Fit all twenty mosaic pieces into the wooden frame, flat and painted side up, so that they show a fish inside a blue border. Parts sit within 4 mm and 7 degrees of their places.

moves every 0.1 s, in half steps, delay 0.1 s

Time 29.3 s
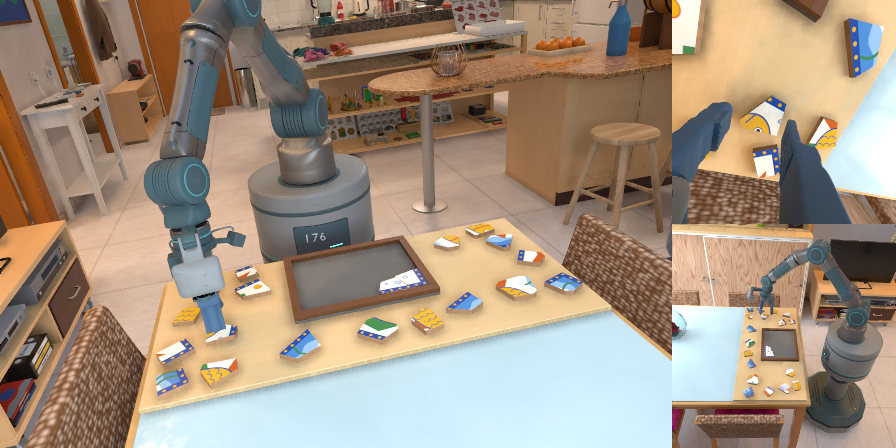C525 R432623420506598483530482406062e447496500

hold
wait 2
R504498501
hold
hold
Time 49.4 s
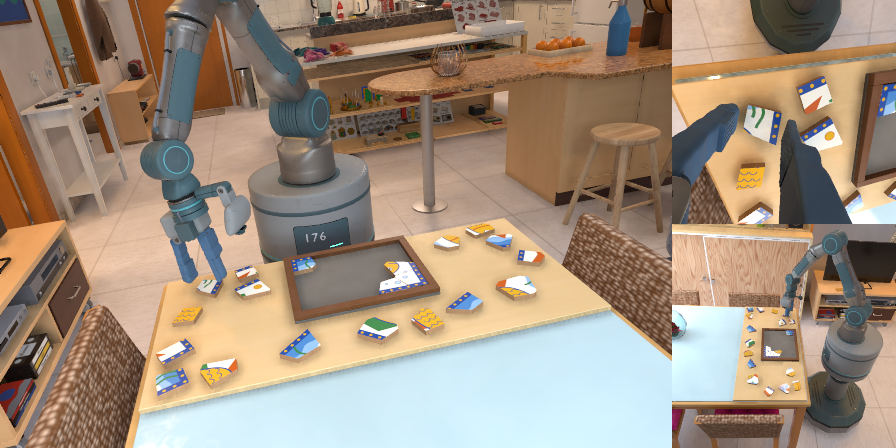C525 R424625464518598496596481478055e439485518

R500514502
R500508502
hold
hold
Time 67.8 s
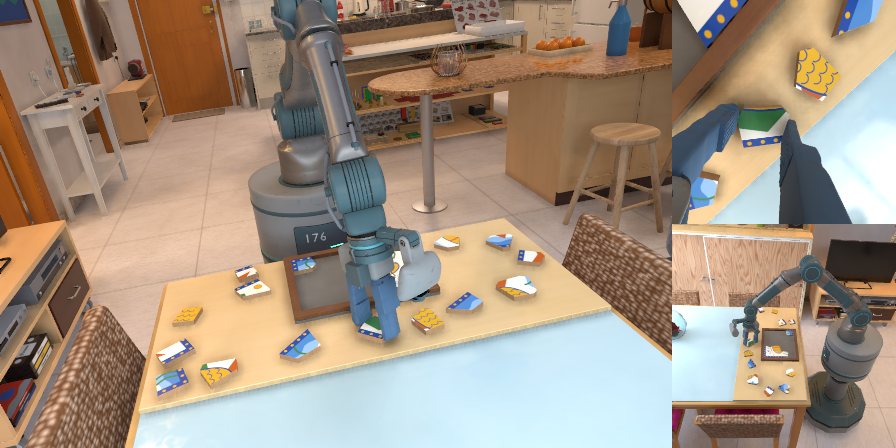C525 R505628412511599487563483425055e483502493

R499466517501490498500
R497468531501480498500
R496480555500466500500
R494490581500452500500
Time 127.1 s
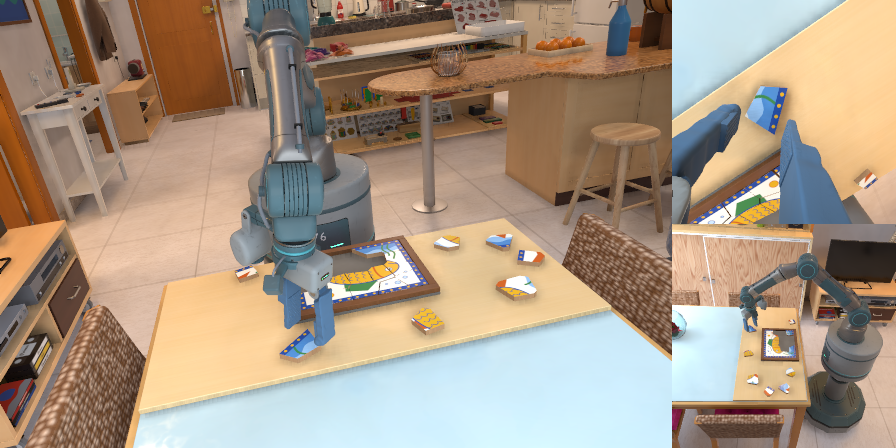C525 R466623417485598513423480560054e471506489

hold
hold
hold
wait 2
R504496502
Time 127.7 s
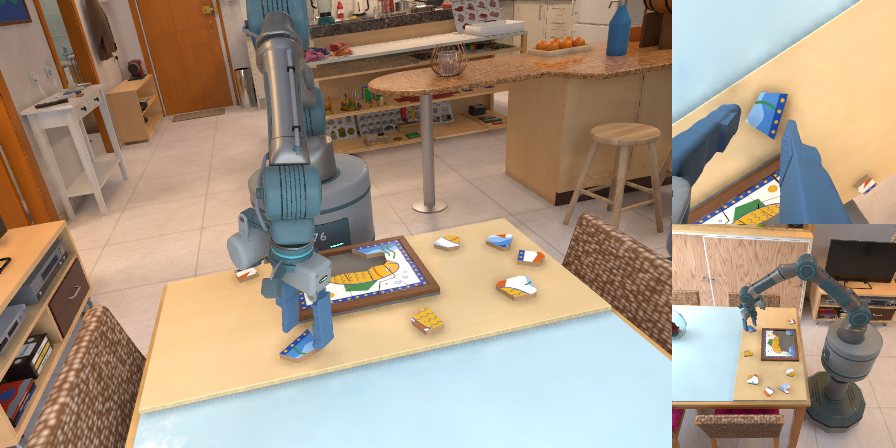C525 R465623416485598512422480559054e471507488

hold
hold
hold
R500508503
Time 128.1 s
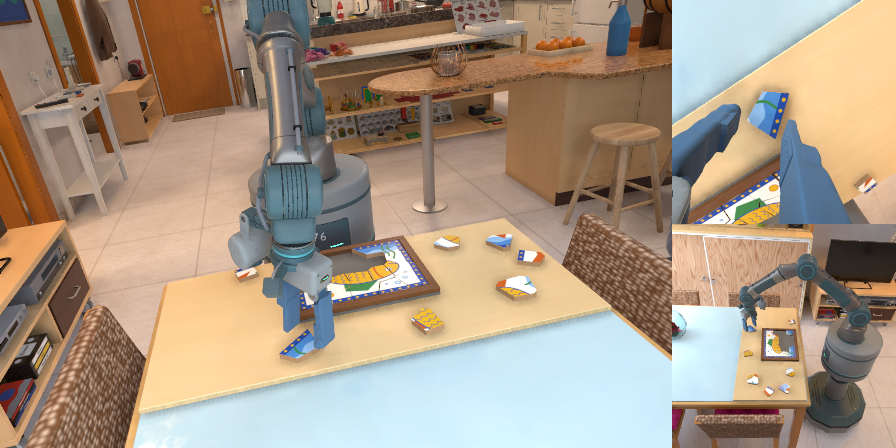C525 R466623416485598512422480559054e471507488

R500516503
R500520503500498500500
R501518502
R501514502
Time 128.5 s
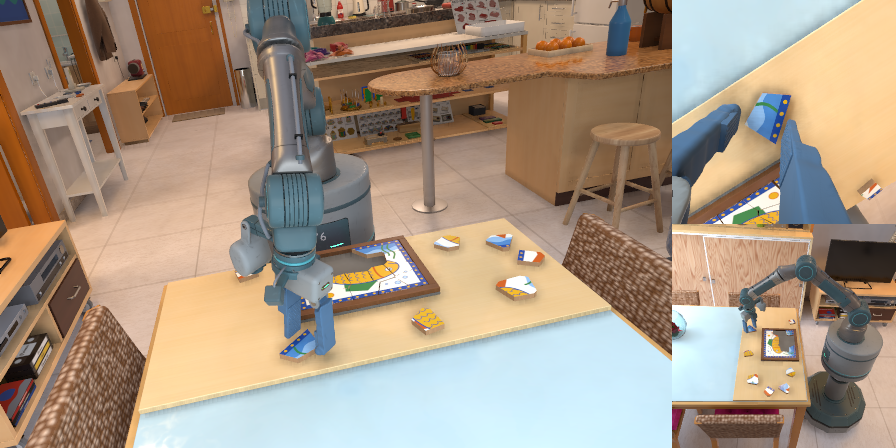C525 R466627416485598512421480559054e471508487

R501510502
hold
hold
R500498503498500501488
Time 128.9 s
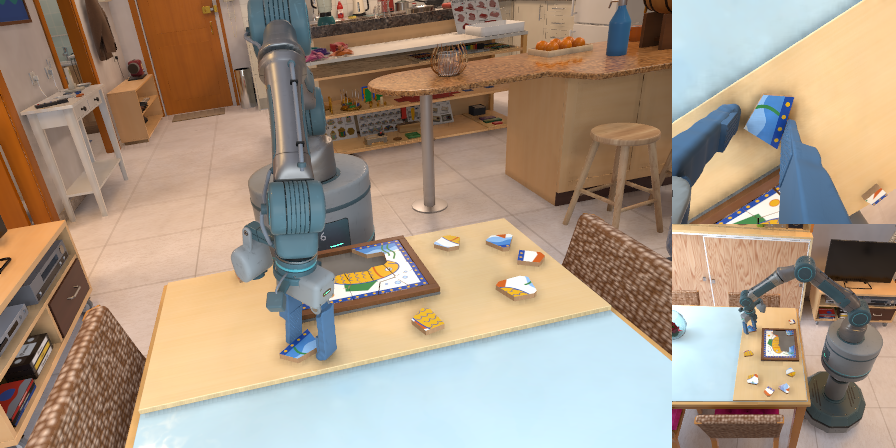C525 R466629416485598512421480559054e472510486

hold
hold
hold
hold
R500498500500500500495
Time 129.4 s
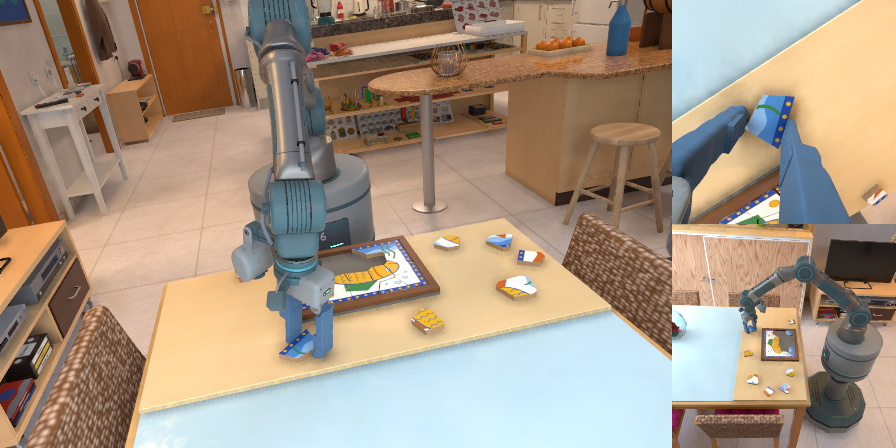C525 R466629416484598512421480559045e472509486

hold
hold
hold
R500490503
R500482503
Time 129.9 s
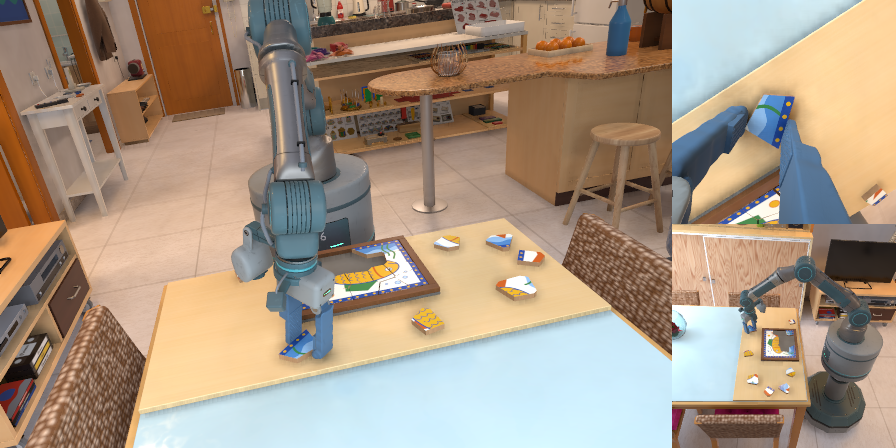C525 R466629416484598512421480559045e472510486

R501472504
R502466506500502500500
R504464519500506500500
R509470538500512500500
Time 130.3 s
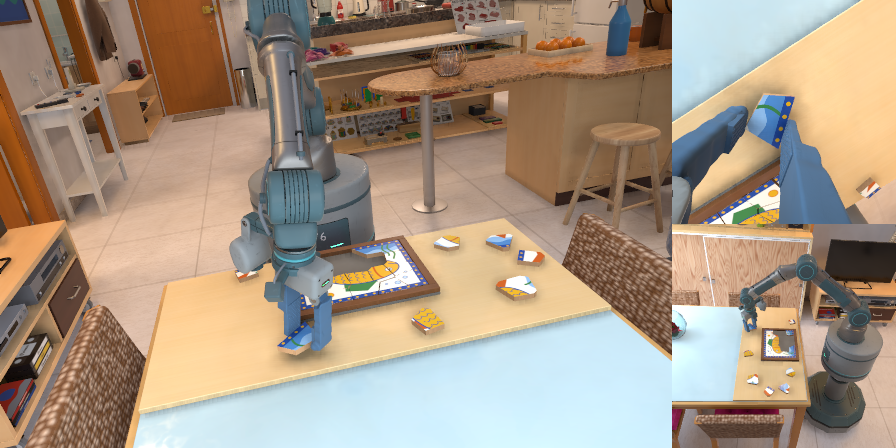C525 R466624416484598512422480559045e472507488

R516478569500522500500
R522488596503530500500
R526494617501536499500
R529496628501540499500
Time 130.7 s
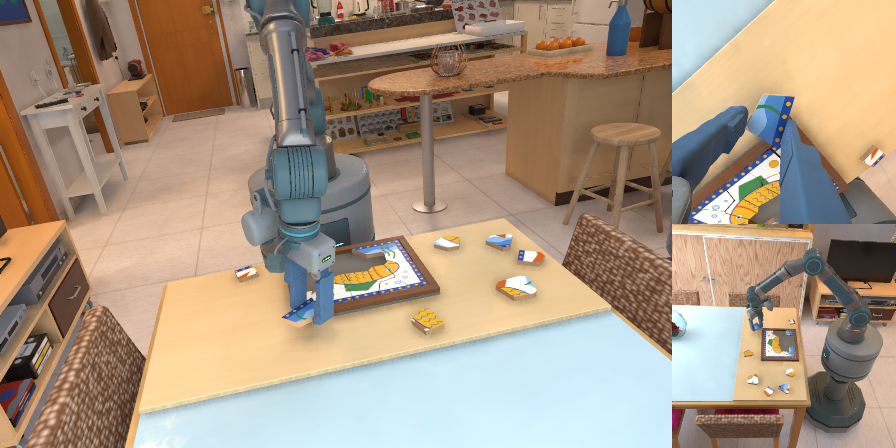C525 R469620430486598514432480570045e472497497

R529498634502540501500
R529500631503542500500
R529502630503542499500
R527506625503538499500
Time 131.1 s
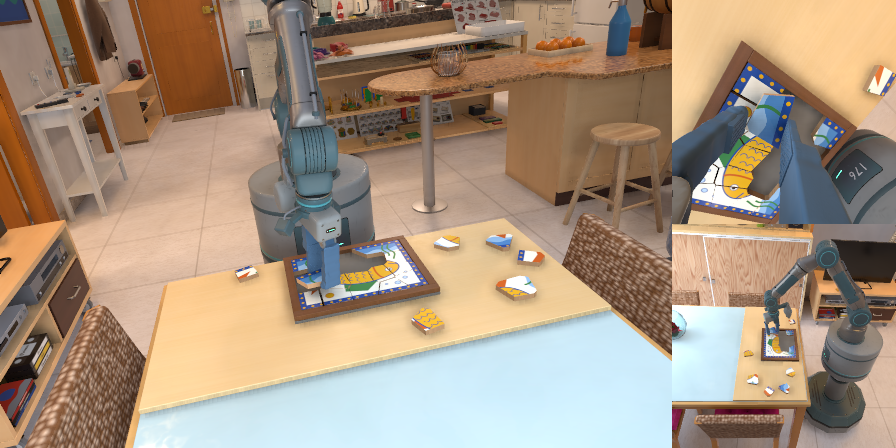C525 R475620458490598517456481588045e474485511

R522508606503532499500
R518510581503526499500
R511508551502516499500
R505504526500508500500
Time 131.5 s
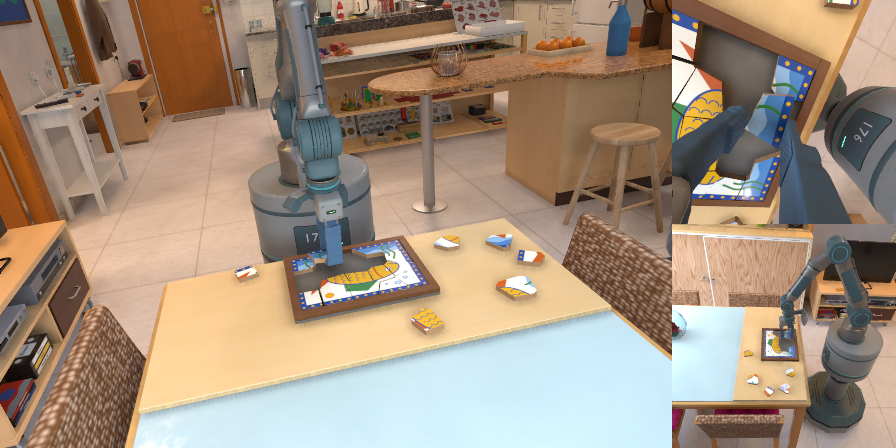C525 R480622481495598519479480596045e475479521

R500500508500504500500
hold
hold
R500498502
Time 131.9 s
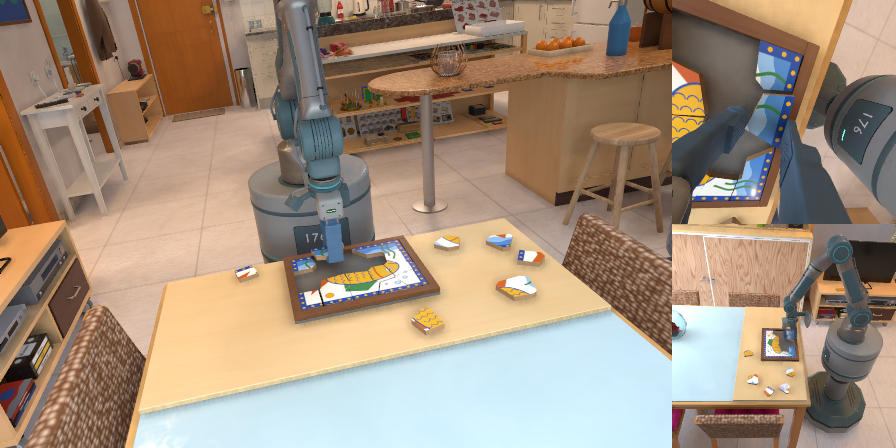C525 R481623484496598520483480596045e475478521

hold
hold
R498498502
hold
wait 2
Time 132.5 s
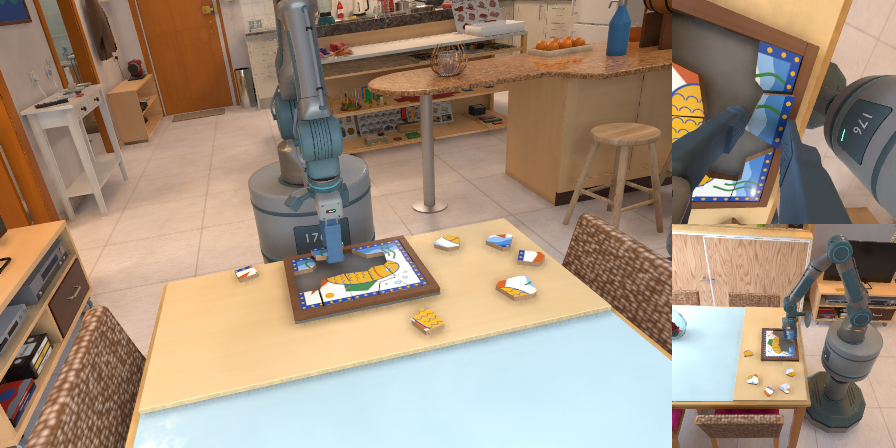C525 R481623484496598520483480596045e475478521

R500500500
R502506500
R502508500
R500508500
R500508502
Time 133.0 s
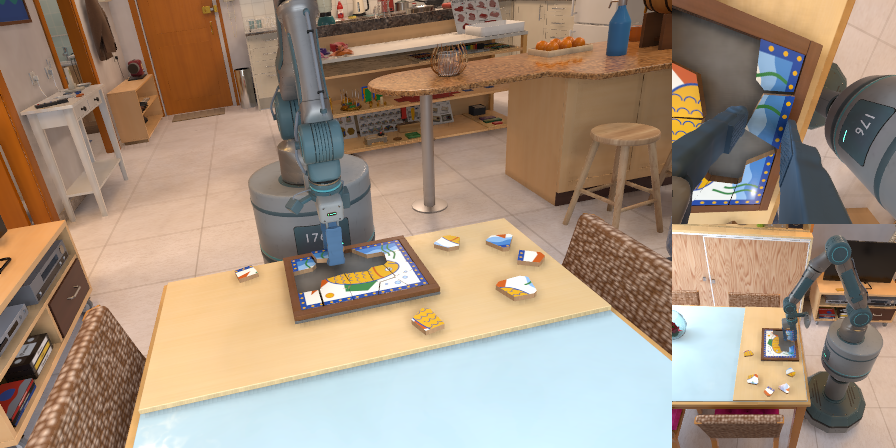C525 R481624484496598520483480596045e475479520

R499506504
R499504506500498500510
hold
R500498502498500500504
